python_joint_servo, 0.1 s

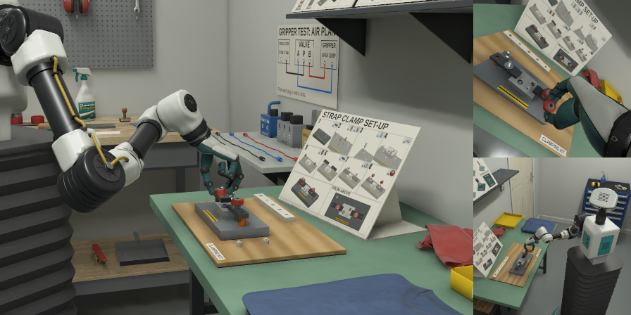R joints -13 38 129 10 -85 50, 368 -375 124, 0 0 -100, 87 -49 0, 24, tips 15 28 124, 23 68 125, 6 67 125, -10 42 56, -22 41 51. Torso joints 437. Base. Camera -741 -1287 481, 77 60 -19, 61 -79 0
arm.servo_j([-0.223, 0.662, 2.257, 0.175, -1.487, 0.870])
arm.gripper.move(0.024)
arm.move_thumb(0.015, 0.028, 0.124)
arm.move_index(0.023, 0.068, 0.125)
arm.move_middle(0.006, 0.067, 0.125)
arm.move_ring(-0.010, 0.042, 0.056)
arm.move_little(-0.022, 0.041, 0.051)
torso.move(0.437)
base.move(0.000, 0.000, 0.000)

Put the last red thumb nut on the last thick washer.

arm.servo_j([-0.113, 0.640, 2.203, 0.368, -1.403, 0.514])
arm.gripper.move(0.009)
arm.move_thumb(0.016, 0.039, 0.121)
arm.move_index(0.022, 0.061, 0.124)
arm.move_middle(0.006, 0.062, 0.123)
arm.move_little(-0.021, 0.041, 0.051)
